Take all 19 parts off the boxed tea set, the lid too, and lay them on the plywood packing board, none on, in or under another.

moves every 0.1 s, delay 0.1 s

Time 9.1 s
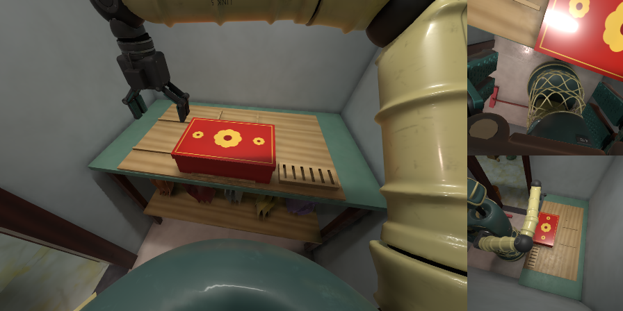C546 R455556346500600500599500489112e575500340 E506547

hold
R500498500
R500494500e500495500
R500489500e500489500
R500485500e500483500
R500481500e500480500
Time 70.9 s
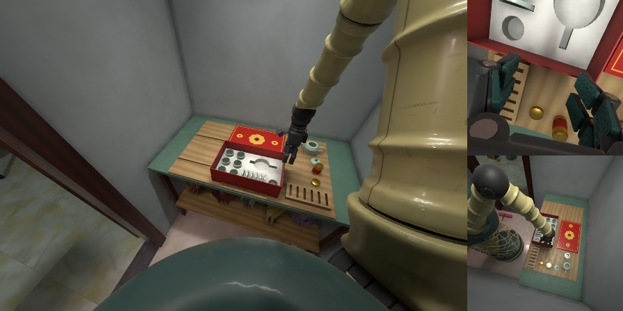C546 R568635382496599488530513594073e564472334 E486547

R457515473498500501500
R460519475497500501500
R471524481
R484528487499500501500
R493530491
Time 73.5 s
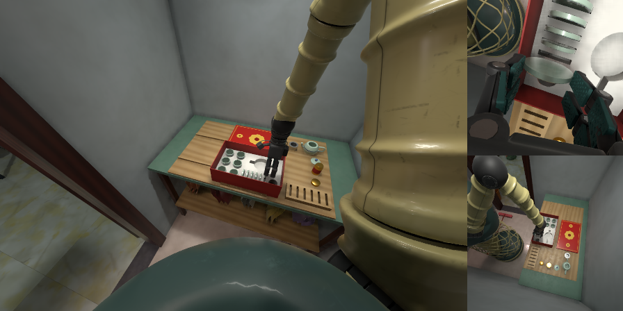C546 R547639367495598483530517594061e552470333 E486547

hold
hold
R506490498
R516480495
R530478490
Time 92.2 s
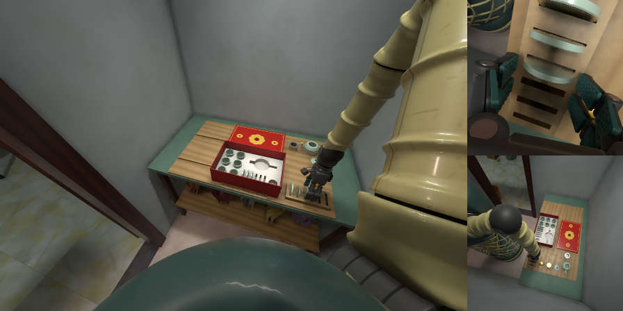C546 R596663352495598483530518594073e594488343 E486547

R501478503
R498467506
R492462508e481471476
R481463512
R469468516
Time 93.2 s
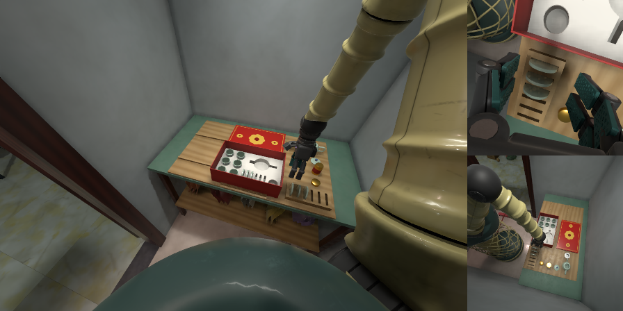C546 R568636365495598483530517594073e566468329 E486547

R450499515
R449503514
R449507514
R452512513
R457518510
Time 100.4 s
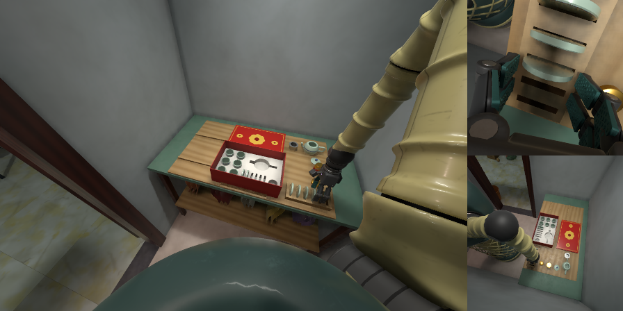C546 R605662349494598483530518594074e600487339 E486547

R494460508
R484462511e473472480
R472468514e466477487
R460476517e465483493
R453483518e465489498
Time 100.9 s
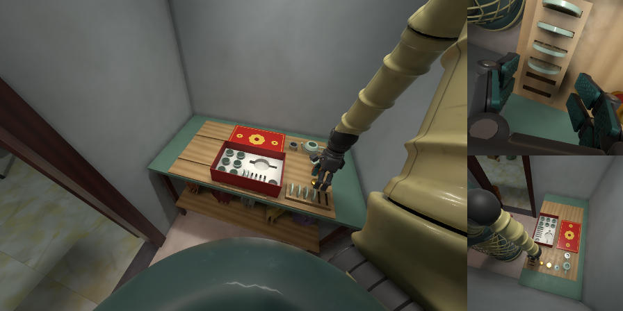C546 R596641356495598483530517594073e584470327 E486547

R449489517500500500500e465493503
R447494516e466497506
R447498516e467500508
R447501516e468503509
R447503516e468506509
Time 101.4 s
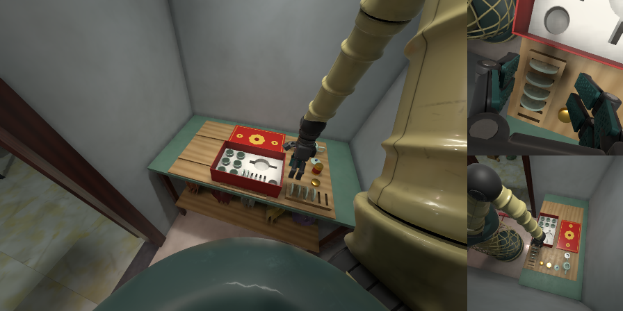C546 R570637364495598483530518594073e568468330 E486547

R447506516
R446508515
R447509515
R450510513
R454512511
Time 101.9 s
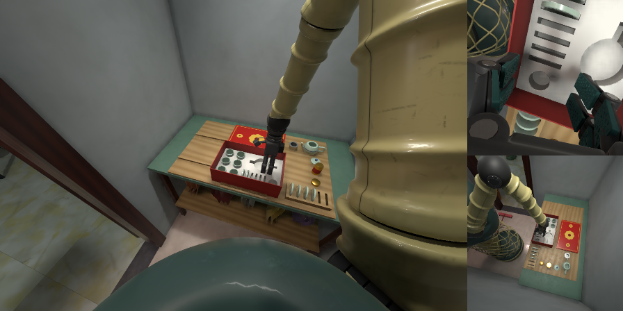C546 R538641373495598483530518594073e544474336 E486547

R465515507
R480518503
R492523498
R497530496e496521520
R498529496
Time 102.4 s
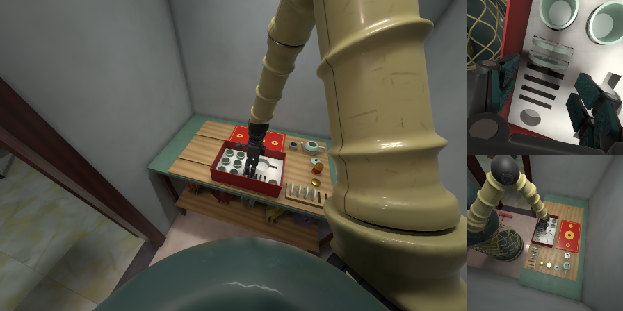C546 R526649375495598483530518594073e538480342 E486547

R499521497
R500511497
R500504498
hold
hold
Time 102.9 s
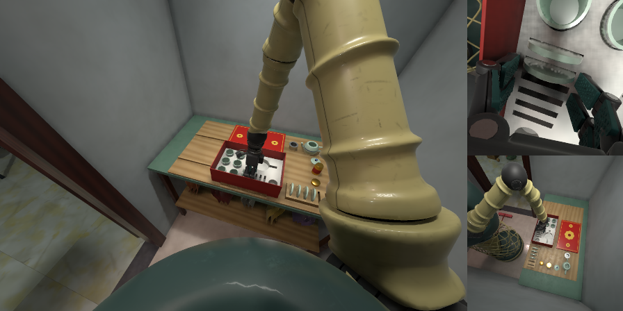C546 R525659374495598483530518594074e537487349 E486547

hold
R500500500500500500481
hold
hold
hold
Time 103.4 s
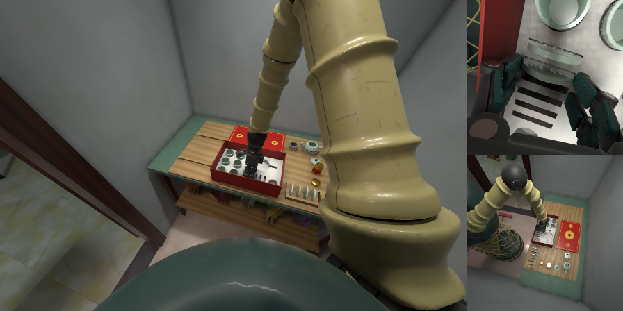C546 R525659374495598483530518594063e537488349 E486547

R500498499
R500490499
R500479500500500500490
R500469500
R499463500
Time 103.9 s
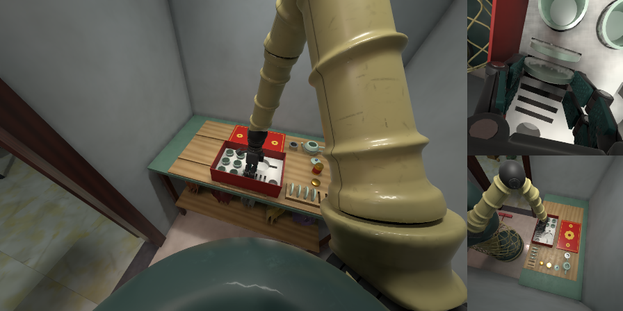C546 R525653374495598483530518594062e538481343 E486547

R499465499
R500473499
R500485500
hold
hold
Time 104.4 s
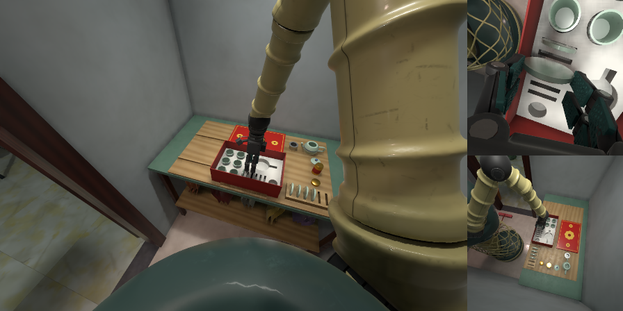C546 R525639374495598483530518594062e538473334 E486547

hold
R513496496e505495496
R528492491
R540490488
R548490485
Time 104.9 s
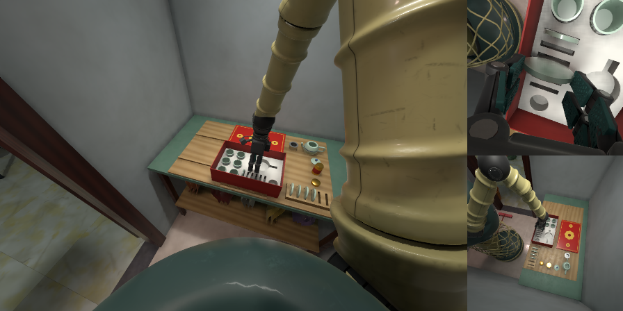C546 R533637371494598483530518594062e546470332 E486547

R550490485
R550491485
R550493483e527492488
R551495483
R551496482
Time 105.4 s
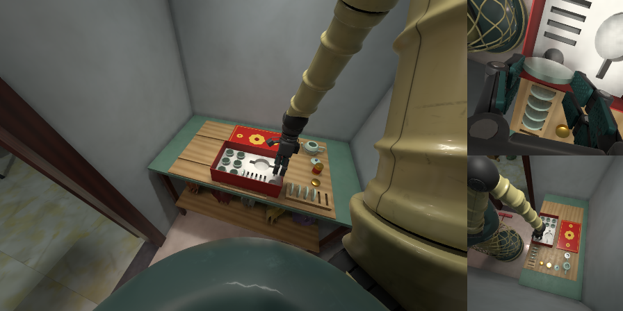C546 R558633364494598483530518594062e562465326 E486547

R552497483
R552500483
R551504484
R550508485e526505498
R549513485
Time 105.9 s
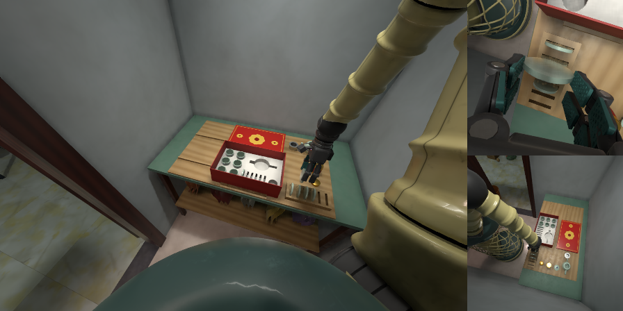C546 R589633354493598483530518594062e585465320 E486547

R546521486
R541528488
R530534491
R518536494
R509530497
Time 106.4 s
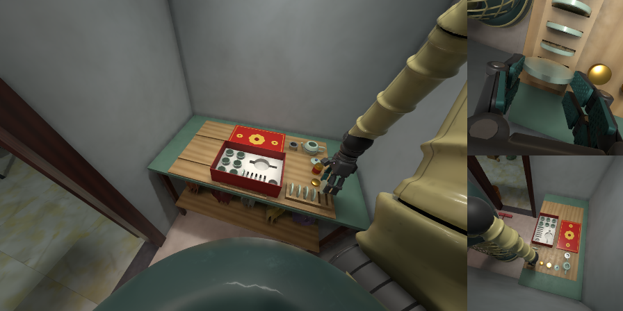C546 R610648347494598483530518594062e601477328 E486547

R503521499
R500510499
R499503499
hold
R499499500
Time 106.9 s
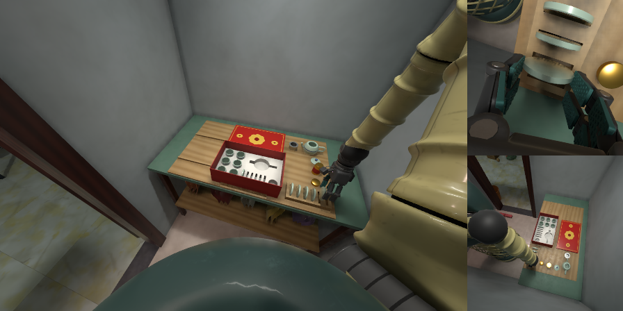C546 R612656347495598483530518594062e603482332 E486547

hold
hold
R499502500
R500506500
R501511500
R500514500
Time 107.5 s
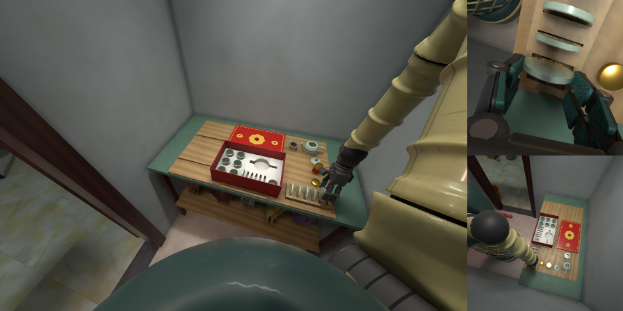C546 R612658347495598483530518594062e604483333 E486547

R500513499
R500510499
R500506500
hold
hold
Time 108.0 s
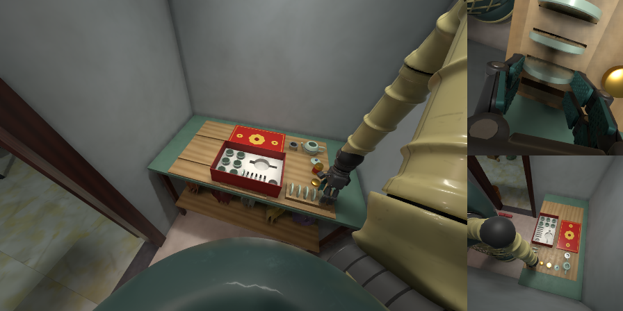C546 R612663347494598483530518594062e606488337 E486547

R499500499
R499500499500500500515
R499500499500500500511
hold
hold
R500497501
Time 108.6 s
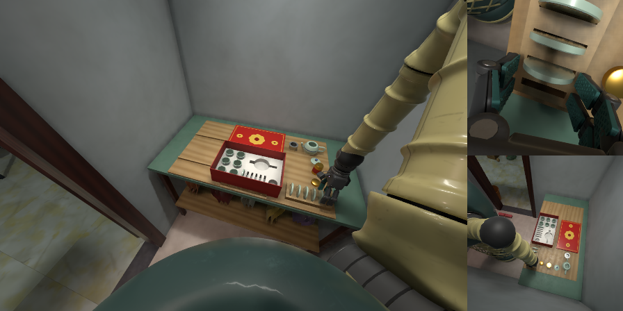C546 R612663346495598483530518594073e606488337 E486547

R500486503
R500473504
R498464506e485472479
R494462508
R482466512
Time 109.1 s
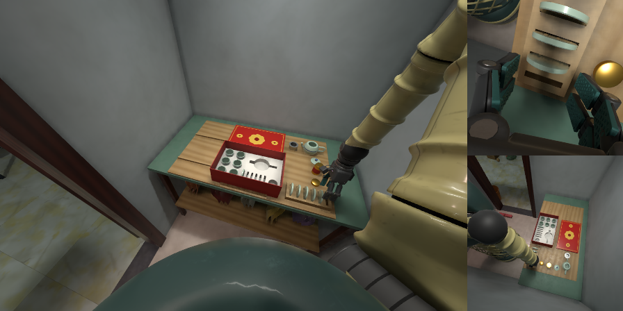C546 R612653348495598484530517594073e602480331 E486547

R471472514
R461478516
R455483516
R453489516
R452494516
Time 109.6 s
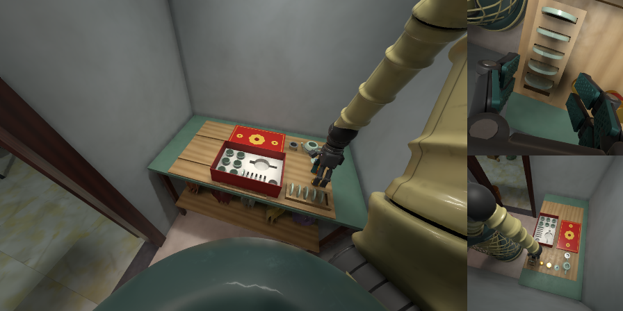C546 R596639356495598483530517594073e586469325 E486547

R451497516e467499508
R450499516
R450501515
R451502515
R451504515
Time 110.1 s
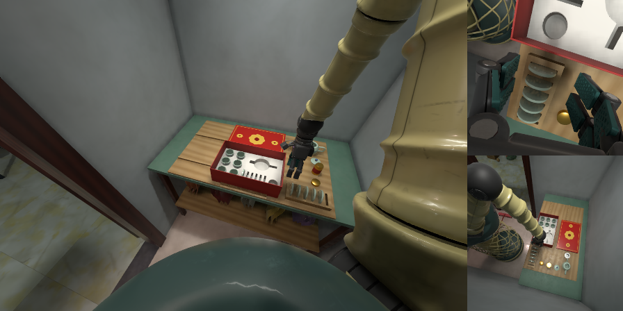C546 R566637366496598483530518594073e563469331 E486547

R451505514
R451506514e469508510
R451507514
R450509513
R451510513
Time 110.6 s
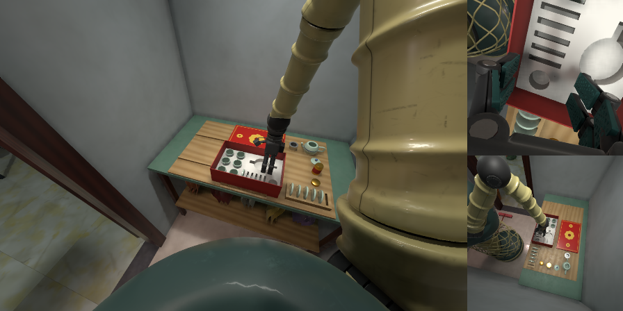C546 R542640373496598483530518594073e548472335 E486547

R457511511
R464512509
R478516504
R491521499
R497525497
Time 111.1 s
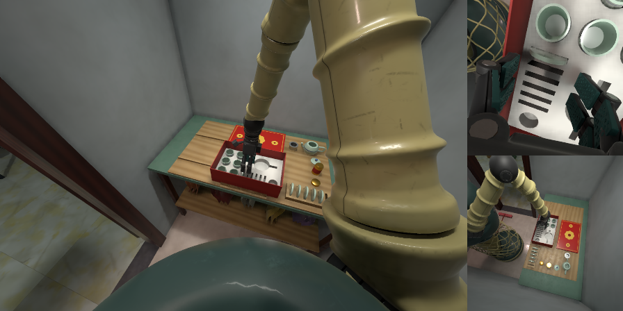C546 R521647377495598483530518594073e535479341 E486547

R498527496
R499522496e496515513
R500514497e496510508
R500507498e500505505
hold
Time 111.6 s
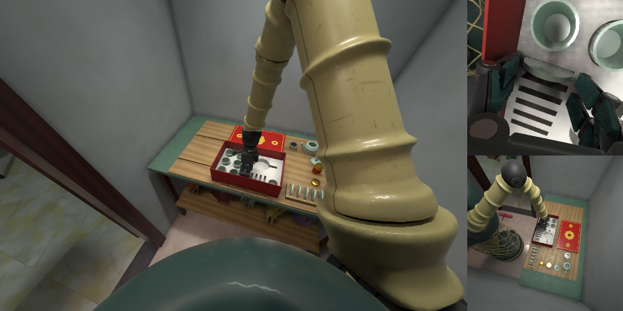C546 R520659375495598483530518594073e533488348 E486547

hold
hold
hold
hold
R500500500500500500481
hold
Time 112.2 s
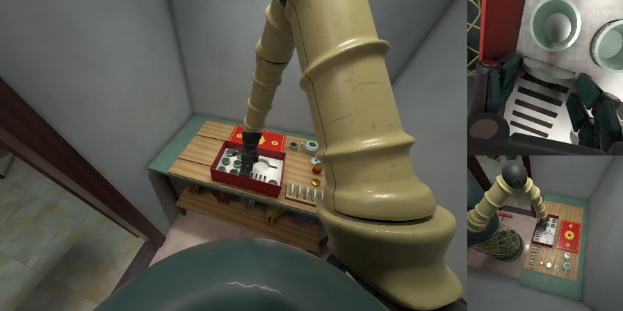C546 R520659376495598483530518594073e533488349 E486547

hold
hold
R500494500
R500485500
R500474499500500500490
